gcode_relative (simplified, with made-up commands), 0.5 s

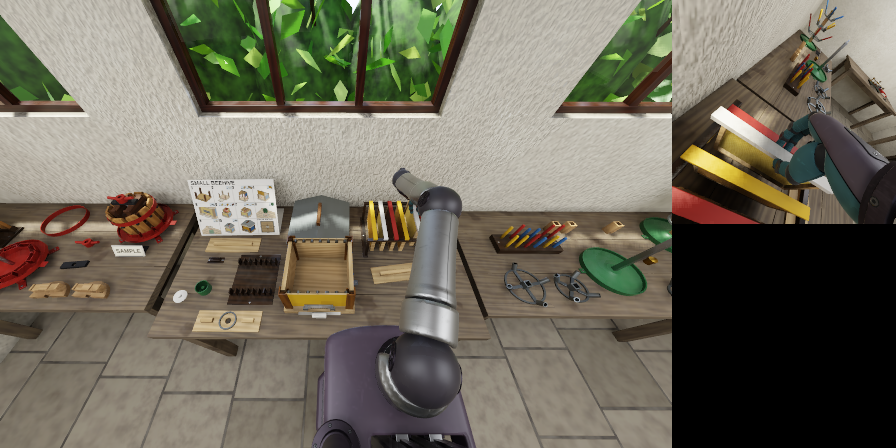R 712 -220 965, 0 1 -100, 0 -100 -1, 15, tips 15 33 124, 23 63 125, 6 62 125, -10 40 60, -21 39 54. Base. Head 0 52. Camera 20 153 1760, 61 0 -79, 0 -100 0

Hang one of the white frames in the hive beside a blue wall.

G91 G1 X-12.3 Y24.9 Z109.4 A0.0 B0.0 C0.0 S0.3
M100 (ring) 0.1 0.9 -1.4
M100 (little) -0.4 1.1 -1.7
